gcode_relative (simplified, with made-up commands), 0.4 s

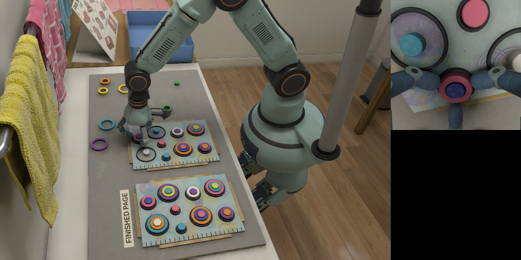R 442 -37 26, 1 0 -100, 78 63 1, 40, tips 0 -28 133, 25 13 133, -24 14 133. Base. Camera 571 775 839, -28 -68 -68, -95 30 9

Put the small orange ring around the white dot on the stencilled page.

G91 G1 X2.3 Y-11.6 Z18.8 A0.0 B0.0 C0.0 S40.6
M100 (index) -1.2 0.8 0.1
